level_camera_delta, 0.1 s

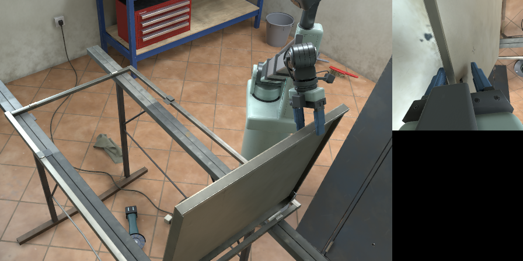R 376 853 971, 22 89 -40, -57 45 69, 62. Camera 2320, 3 67 74, 100 -5 0

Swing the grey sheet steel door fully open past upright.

R535513458500499499505
